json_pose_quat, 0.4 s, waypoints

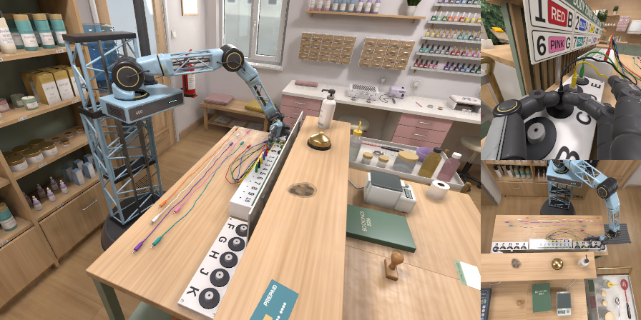R 705 446 47, 67 -73 -14, -73 -68 1, 4, tips 0 -15 159, 30 95 176, 0 13 161, -30 96 176. Camera 1168 -727 682, -46 72 -52, 83 56 4
{"arm": {"position": [0.705, 0.446, 0.047], "rotation": [0.264, 0.692, -0.300, 0.601], "gripper": 0.004, "thumb": [0.000, -0.015, 0.159], "index": [0.030, 0.095, 0.176], "middle": [0.000, 0.013, 0.161], "ring": [-0.030, 0.096, 0.176]}}

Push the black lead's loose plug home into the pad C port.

{"arm": {"position": [0.705, 0.447, 0.048], "rotation": [0.264, 0.691, -0.301, 0.602], "gripper": 0.012, "thumb": [0.000, -0.020, 0.158], "index": [0.030, 0.107, 0.170], "middle": [0.000, 0.017, 0.160], "ring": [-0.030, 0.108, 0.170]}}
